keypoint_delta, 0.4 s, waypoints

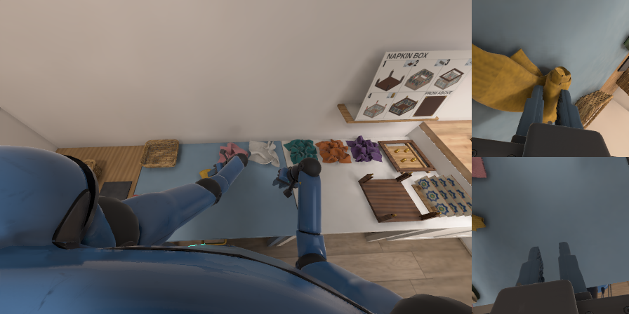R 200 739 341, -29 94 16, 90 32 -28, 22. L -141 870 462, -74 67 1, -64 -71 -30, 20. Base. Camera 1690, 0 83 56, 100 0 0

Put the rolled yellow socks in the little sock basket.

R500500500 L503497500496497499502503502
